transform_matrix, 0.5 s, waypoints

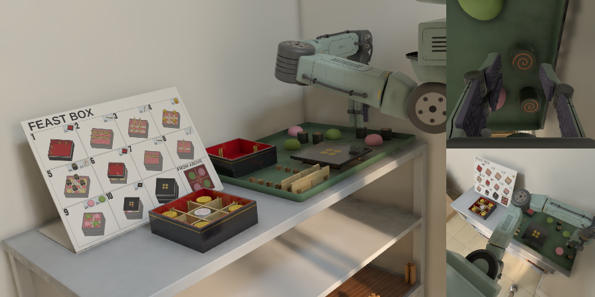R 618 -334 69, 0 -5 -100, 3 -100 5, 46. Base. Camera -222 1027 458, 71 -64 -28, -69 -72 -10
matrix: 0.999 0.034 0.001 0.618 0.034 -0.998 -0.051 -0.334 0.000 0.051 -0.999 0.069; gripper: 0.046
base: 0.000 0.000 0.000

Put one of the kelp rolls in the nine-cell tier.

matrix: 0.999 0.035 -0.005 0.617 0.034 -0.998 -0.058 -0.338 -0.007 0.058 -0.998 0.055
